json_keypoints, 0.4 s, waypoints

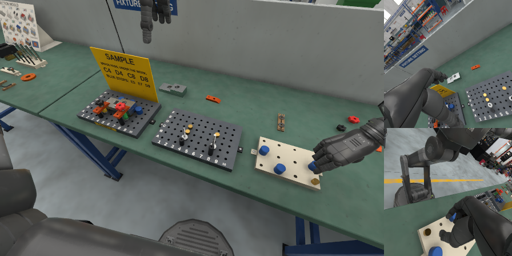R 348 -332 107, 0 1 -100, -47 88 1, 17, tips 15 25 124, 15 70 126, 7 43 74, -10 41 66, -22 39 60. L 428 165 430, 0 0 -100, -100 0 0, 96, tips 15 12 123, 21 -106 124, 4 -106 125, -13 -107 122, -28 -104 102. Base. Head 12 50. Camera 73 14 546, 62 13 -77, 20 -98 0
{"right": {"points": [347.6, -333.2, 226.6, 356.2, -348.7, 106.5, 339.1, -316.2, 106.7], "thumb": [15.5, 24.7, 124.1], "index": [15.1, 69.6, 125.5], "middle": [6.5, 43.3, 74.0], "ring": [-10.0, 40.5, 66.2], "little": [-21.6, 39.1, 59.7]}, "left": {"points": [428.6, 164.5, 549.7, 370.4, 164.7, 429.8, 486.4, 164.8, 429.6], "thumb": [15.1, 12.0, 123.1], "index": [21.1, -105.7, 124.2], "middle": [4.0, -106.2, 125.3], "ring": [-12.5, -106.9, 121.5], "little": [-28.1, -104.4, 102.2]}, "base": [0.0, 0.0, 0.000], "head": [0.205, 0.870]}

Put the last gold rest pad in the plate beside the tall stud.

{"right": {"points": [342.2, -354.4, 153.5, 351.5, -370.4, 33.5, 333.2, -338.5, 33.5], "thumb": [15.6, 24.6, 124.1], "index": [15.0, 69.4, 125.5], "middle": [6.5, 43.4, 74.2], "ring": [-10.0, 40.5, 66.3], "little": [-20.9, 39.6, 59.3]}, "left": {"points": [429.3, 164.5, 549.2, 371.0, 164.7, 429.4, 487.0, 164.8, 429.0]}, "base": [0.1, 0.1, -0.001], "head": [0.203, 0.869]}
